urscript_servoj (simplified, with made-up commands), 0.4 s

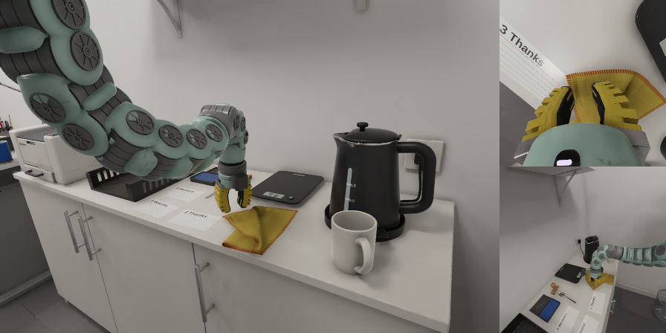R joints -21 7 20 21 45 -33 -41, 615 31 42, 7 11 -99, 86 -51 0, 29. Torso joints 610. Camera 69 -407 380, 78 54 -32, 55 -83 -7
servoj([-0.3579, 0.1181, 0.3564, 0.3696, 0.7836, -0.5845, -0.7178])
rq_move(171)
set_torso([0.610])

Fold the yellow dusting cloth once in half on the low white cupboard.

servoj([-0.3703, 0.1169, 0.3552, 0.3693, 0.7772, -0.5851, -0.7301])
rq_move(176)
